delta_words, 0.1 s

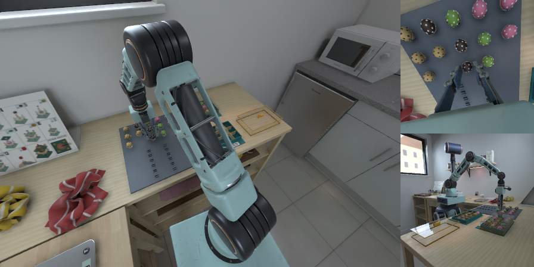R -253 578 503, 1 100 1, 90 -1 44, 34. Base. Camera 626, 0 75 66, 100 0 0

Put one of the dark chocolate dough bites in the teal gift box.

R down 4 tipaway 0
